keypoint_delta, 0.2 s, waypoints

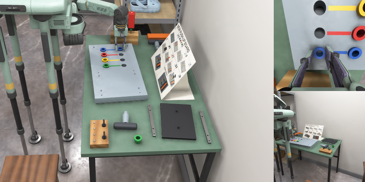R -39 1137 1799, 0 100 0, -98 0 -18, 36. Base. Camera 1197, 4 64 77, 100 -6 0

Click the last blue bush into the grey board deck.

R500497500518500503482500497
